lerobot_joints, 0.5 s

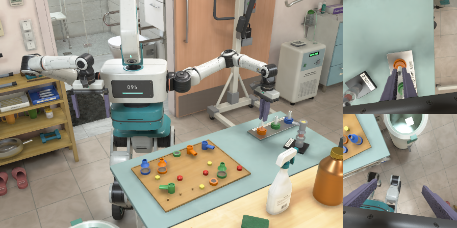R joints 133 44 -95 116 -51 98 -106, 321 -160 226, 0 0 -100, 1 -100 0, 128. L joints 73 129 -69 97 -79 96 -86, 132 656 103, 0 0 -100, -84 -55 0, 14. Torso joints 244. Base. Camera 1713 281 1030, -87 -5 -50, -5 100 -2
{"right_j1.pos": 133.1, "right_j2.pos": 43.6, "right_j3.pos": -95.2, "right_j4.pos": 116.4, "right_j5.pos": -51.0, "right_j6.pos": 98.0, "right_j7.pos": -106.4, "right_grip.pos": 100, "left_j1.pos": 72.9, "left_j2.pos": 128.6, "left_j3.pos": -69.2, "left_j4.pos": 97.2, "left_j5.pos": -78.6, "left_j6.pos": 95.9, "left_j7.pos": -85.5, "left_grip.pos": 11, "t1.pos": 243.6, "forward.pos": 0.0, "left.pos": 0.0, "turn_left.pos": 0.0}

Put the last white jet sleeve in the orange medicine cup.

{"right_j1.pos": 133.1, "right_j2.pos": 43.6, "right_j3.pos": -95.2, "right_j4.pos": 116.4, "right_j5.pos": -51.0, "right_j6.pos": 98.0, "right_j7.pos": -106.4, "right_grip.pos": 100, "left_j1.pos": 73.6, "left_j2.pos": 128.9, "left_j3.pos": -73.5, "left_j4.pos": 98.4, "left_j5.pos": -79.4, "left_j6.pos": 92.1, "left_j7.pos": -85.5, "left_grip.pos": 7, "t1.pos": 243.6, "forward.pos": 0.0, "left.pos": 0.0, "turn_left.pos": 0.0}
